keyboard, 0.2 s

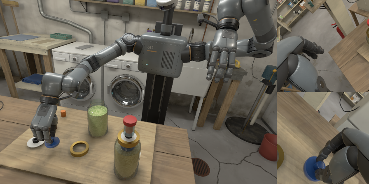R -301 479 464, 0 100 0, -8 0 -100, 3, tips 15 31 123, 24 57 124, 6 44 70, -13 40 62. L 261 161 503, 0 100 0, 28 0 96, 96, tips 17 13 122, 29 -106 123, 6 -107 125, -18 -107 121. Base. Camera 563, 4 46 89, 100 -9 0

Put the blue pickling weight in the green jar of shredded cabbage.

R> d13 r42 w13 q1 x3 middle 0 0 -3 ring 0 0 -3
